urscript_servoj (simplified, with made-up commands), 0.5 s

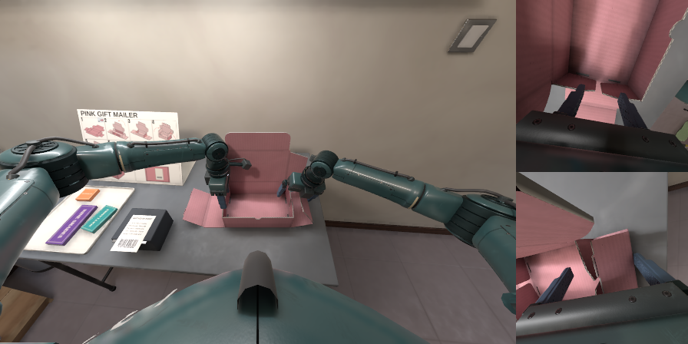R joints 60 39 -77 94 63 -67 55, 511 -138 54, 23 22 -95, 0 -97 -23, 110. L joints 81 29 -98 87 84 -78 -30, 482 115 83, -3 0 -100, -100 0 3, 61. Torso joints 382. Base. Head 0 44. Camera 109 -1 564, 72 0 -69, 0 -100 0
right: servoj([1.0421, 0.6840, -1.3378, 1.6373, 1.1080, -1.1711, 0.9656])
right: rq_move(0)
left: servoj([1.4128, 0.4990, -1.7178, 1.5228, 1.4736, -1.3559, -0.5263])
left: rq_move(114)
set_torso([0.382])
set_base([0.000, 0.000, 0.0000])
set_head([-0.0013, 0.7682])

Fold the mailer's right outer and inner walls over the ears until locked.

right: servoj([0.9027, 0.8136, -1.2285, 1.8440, 0.9823, -0.8215, 1.1386])
left: servoj([1.3890, 0.4938, -1.7295, 1.5056, 1.4665, -1.3357, -0.5364])
left: rq_move(112)
set_base([0.000, 0.000, 0.0005])
